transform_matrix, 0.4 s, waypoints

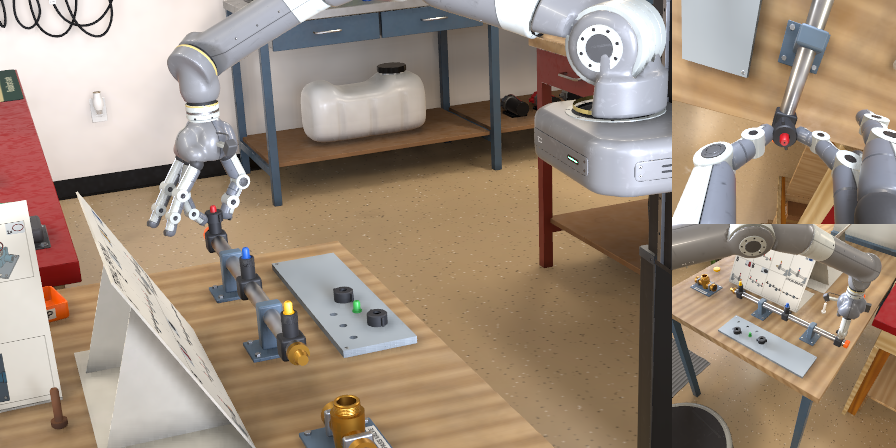R 644 -437 116, 0 0 -100, 94 34 0, 26, tips 0 -25 175, 30 101 173, 0 24 177, -30 107 171. Base. Camera 786 1535 735, -17 -93 -32, -98 21 -7
matrix: -0.337 0.941 0.000 0.644 0.941 0.337 0.004 -0.437 0.004 0.001 -1.000 0.116; gripper: 0.026; thumb: 0.000 -0.025 0.175; index: 0.030 0.101 0.173; middle: 0.000 0.024 0.177; ring: -0.030 0.107 0.171
base: 0.000 0.000 0.000

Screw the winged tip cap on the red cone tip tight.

matrix: 0.468 0.884 0.003 0.644 0.884 -0.468 0.004 -0.437 0.005 0.001 -1.000 0.117; gripper: 0.011; thumb: 0.000 -0.003 0.167; index: 0.030 0.095 0.176; middle: 0.000 -0.008 0.163
